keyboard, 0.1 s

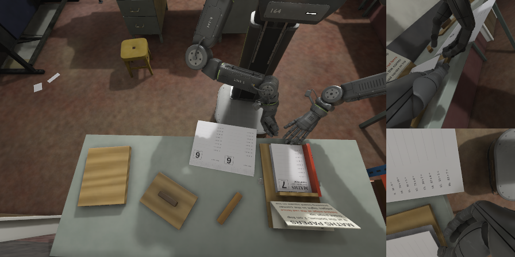R 305 709 291, 41 31 -86, -13 95 28, 14, tips 13 26 104, 18 53 105, 3 53 105, -10 53 102, -23 55 92. L 419 767 328, -11 99 -11, 72 16 67, 24, tips 47 -87 63, 22 -121 81, 4 -127 89, -15 -122 82, -33 -103 71. Base. Camera 1484, -4 91 41, 100 4 0

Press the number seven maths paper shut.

L> a1 r1 s2
